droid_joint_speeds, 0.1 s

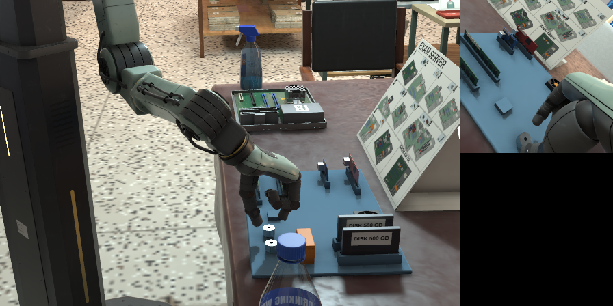R joints 104 11 85 38 -89 -78, 95 -477 824, 2 0 -100, 91 -40 2, 19, tips 19 30 149, 20 83 150, 8 52 89, -13 49 79. Torso joints 730. Base. Camera -669 -1157 1398, 64 66 -40, 71 -70 -2

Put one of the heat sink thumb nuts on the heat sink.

[0.00, 0.00, -0.17, 0.00, 0.14, -0.11, 0.83, 0.000, 0.000, 0.000, 0.000, 0.000, 0.000, 0.000, 0.000, 0.000, 0.000, 0.000, 0.000, -0.001, 0.000, 0.000, 0.00]
